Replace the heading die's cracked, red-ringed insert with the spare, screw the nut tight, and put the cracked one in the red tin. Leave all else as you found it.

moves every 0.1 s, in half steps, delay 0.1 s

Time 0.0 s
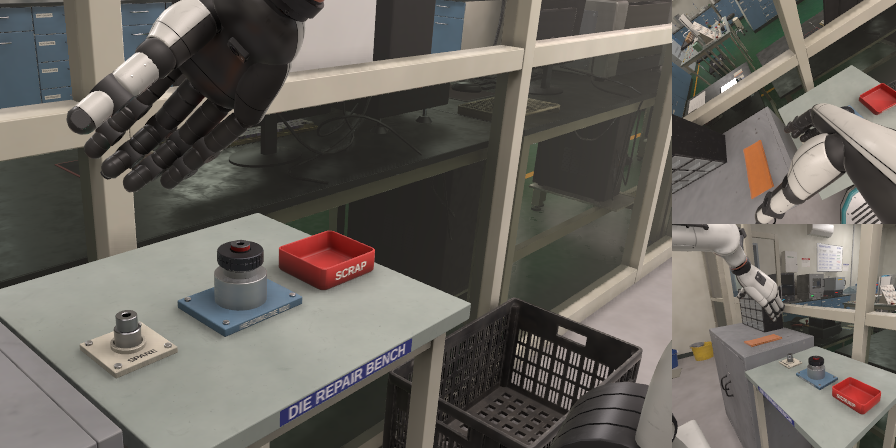C521 R448539401433558454478543588136t521485675i530648677m506649678r482650673l460647646e587510347

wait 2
Ri501500500m501500500r500485502l500497502
Ri503500500m502500500r501441491l502469509
Rm503500500r502416458l509424494
Ri503501500r503428424l511413455
Rr501466433l506444432
Rr501494464l502483451
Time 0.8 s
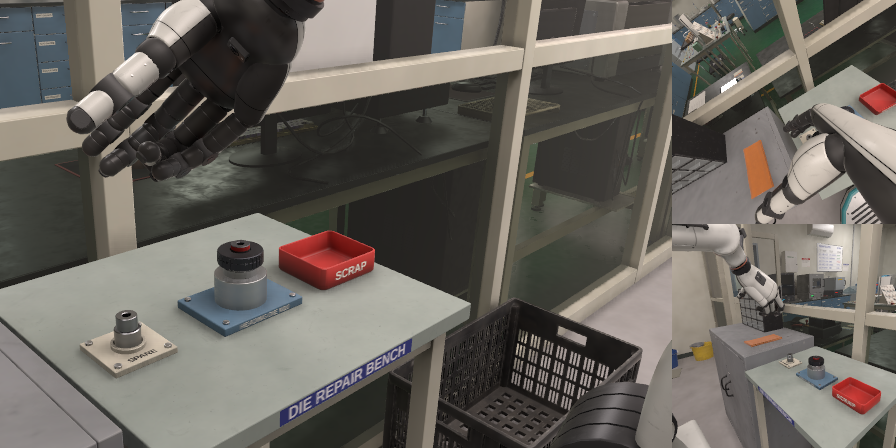C521 R448539401433558454478543587136t521485675i533649677m508649678r484563631l468571639e587510347

Rl501501481
Ri500499500r501501497l501501494
R504502508500504497500t500506502i500494501m500494500l501501494
R509506519500510493500t500511502i500489501m500488500
R512510531500516486500t500511501i500493499m500488500
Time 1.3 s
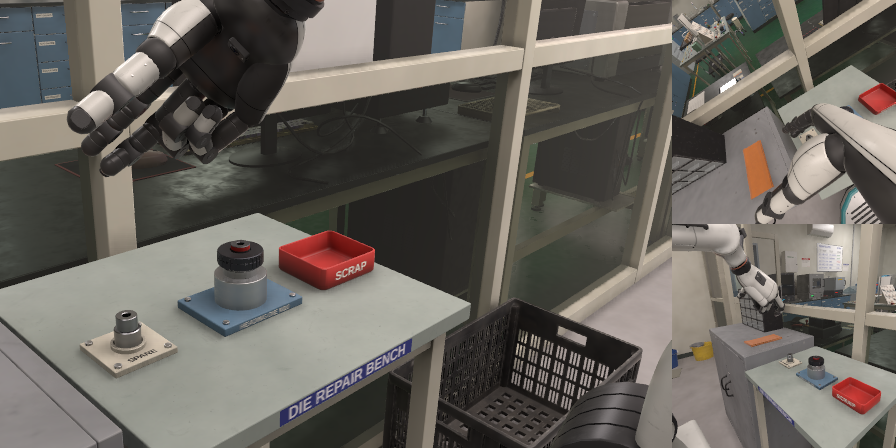C521 R448539402433559456481544588135t521487676i533640680m509646678r486557594l470555585e587510347

R516514543499522480500t500511500i500496498m500488500
R518518550499526477500t500509499i500495498m500488500
R518520554500528476500t500511500i500489500m500488500
R518520554500528473500t500512500i500488500m500488500
R518520554500528473500t500512500i500487500m500488500
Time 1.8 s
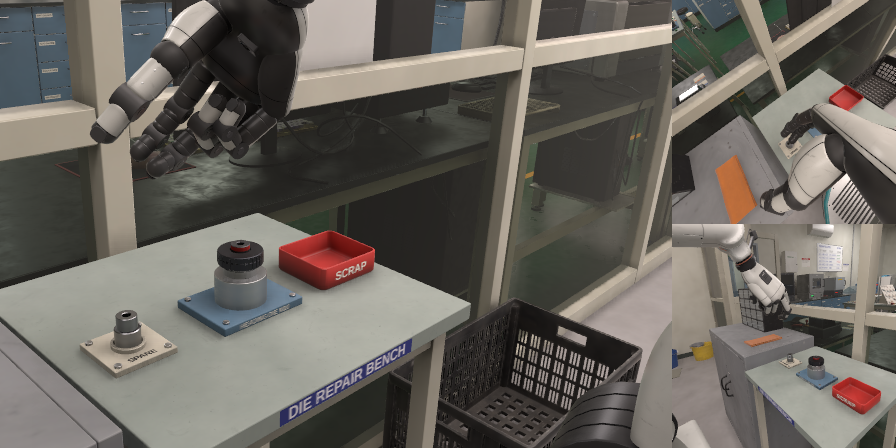C521 R453543414436570469506545589104t522503677i533630678m509627678r486557593l470555585e582508351

R518520554501528474500t500511500i500488500m500488500
R518520554501526474500t500510500i500489500m500495500
R518520554499526474500t500508500i500495500m500495500
R518522554499528474500t500503500i500496500m500497500
R516522553500528473500t500502500
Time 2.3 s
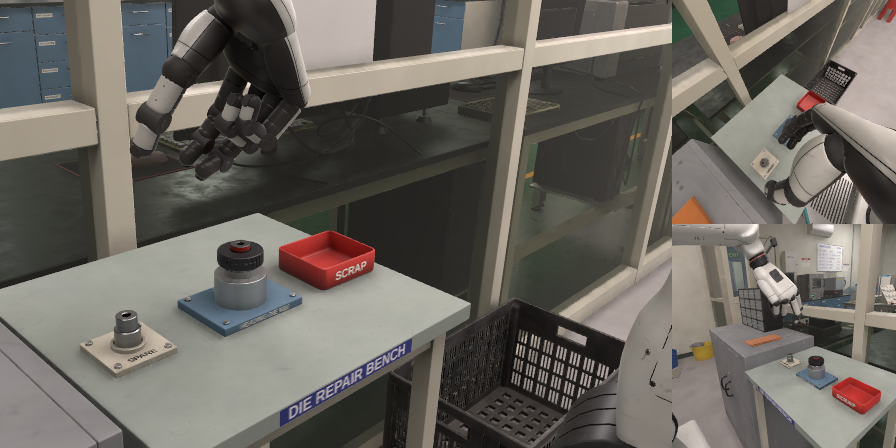C521 R459549429448584483539541582072t522520677i533612678m509614678r486557593l470555585e569504358

R515522555500528473500t500503500i500497500m500498500
R517522556501528474500t500512499i500493500m500494499r500500496l500501497
R517524556501528474500t500502500i500499500m500498500r500499500l500501500
R518524557499528474500t500498500i500502500m500501500r500500501l500500501
R519526560499528474500
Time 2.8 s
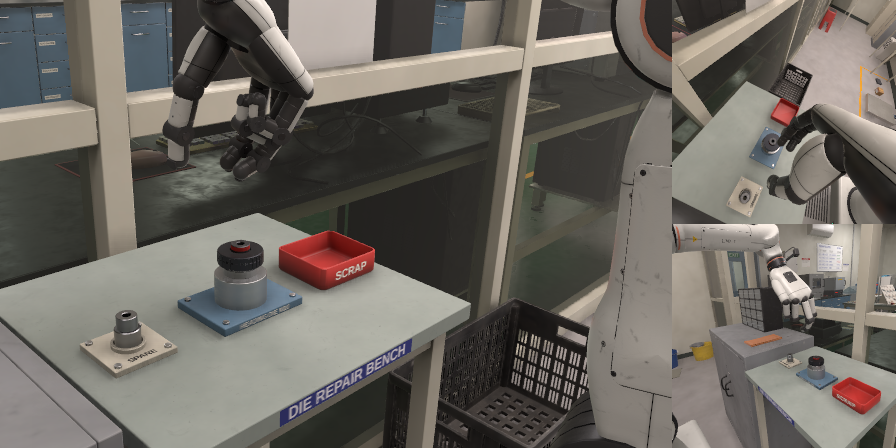C521 R465556446469595495570526566058t522527676i533607678m509608678r486557592l469556583e549504371

R517532556500528473500
R512542548500528473500
R507554535500526476500
R504562518501524478500
R501558506501520481500
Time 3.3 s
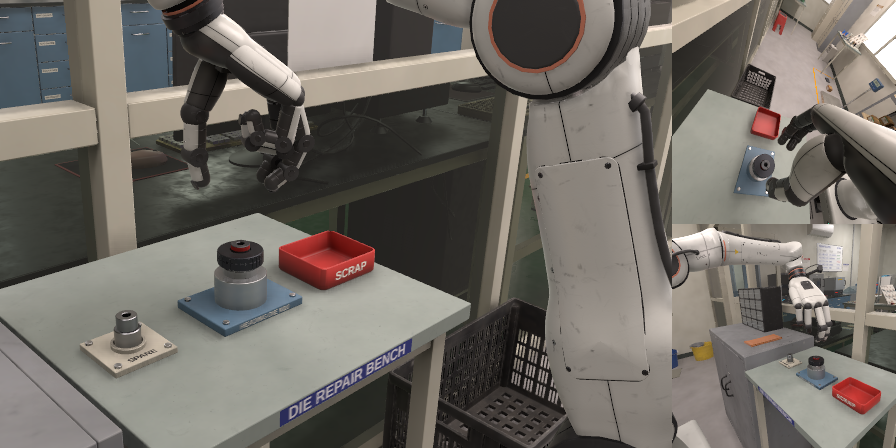C521 R469565458489599499588510547066t522523677i533610678m509610678r486557594l469555585e534508381

R499548502500514486500
R500530500499508492500
R503514500
hold
R503498500500500500500
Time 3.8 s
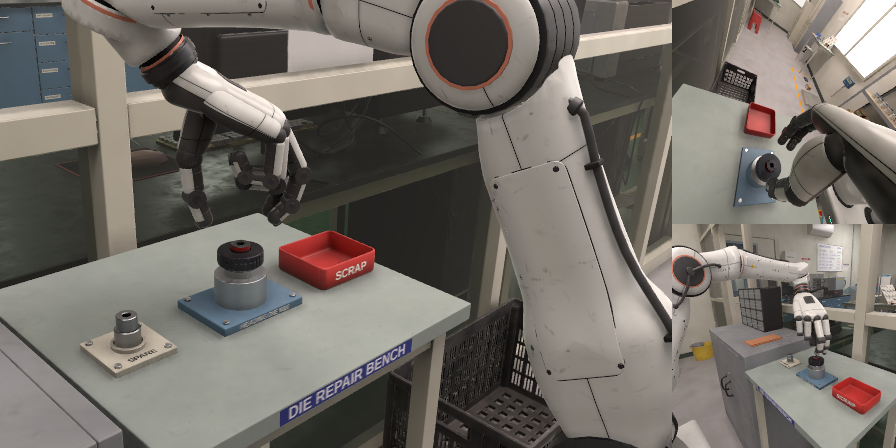C521 R470576459500600500593500536066t522523677i533610678m509610678r486557594l469555585e526512386

hold
hold
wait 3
R504498498
hold
hold
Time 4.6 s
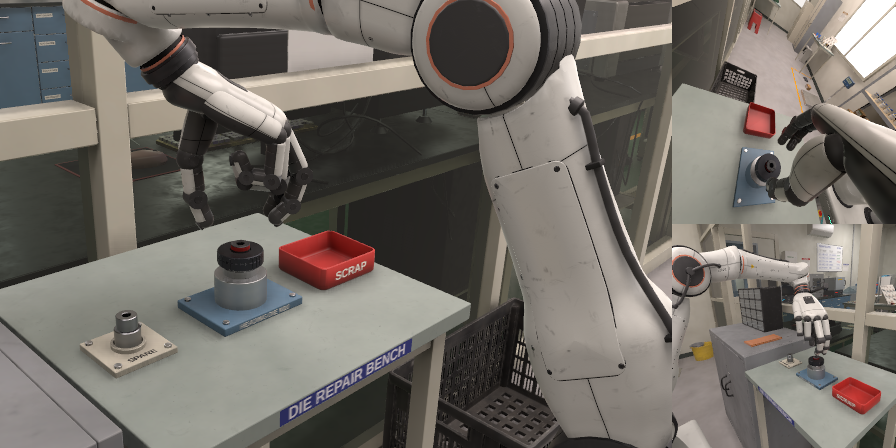C521 R470576459500600500593500536066t522523677i533610678m509610678r486557594l469555585e526512386

R503500500
R503514500
R503528502
R504540501
R504544501
R503536500
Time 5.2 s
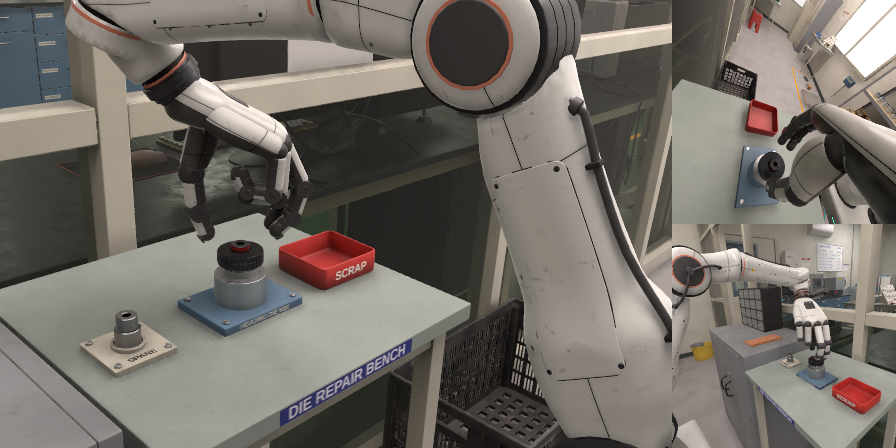C521 R470583459500600500593500536066t522523677i533610678m509610678r486557594l469555585e526512386

R503524500
R503512500
R503504500
hold
hold
